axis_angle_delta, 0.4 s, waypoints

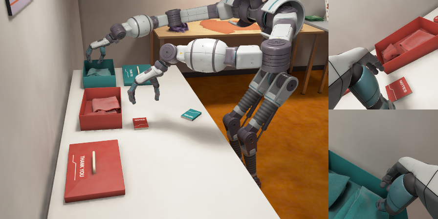R 981 -460 111, 23 -5 -97, 96 -18 23, 33, tips 21 31 153, 30 85 155, 6 84 155. L 841 258 147, 0 0 -100, -99 12 0, 93, tips 21 -1 153, 30 -114 155, 6 -115 155. Base. Camera 1205 1530 789, -30 -83 -47, -94 33 2

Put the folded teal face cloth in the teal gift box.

right position: -0.1 0.0 0.4; rotation: 0.12 0.99 -0.01 1.1; gripper: 3.3; thumb: 0.0 0.0 0.0; index: 0.0 0.0 0.0; middle: 0.0 0.0 0.0
left position: 0.0 0.0 0.0; rotation: -0.31 -0.56 -0.77 0.4; gripper: 9.3; thumb: 0.0 0.0 0.0; index: 0.0 0.0 0.0; middle: 0.0 0.0 0.0
base: 0.0 0.0 0.0
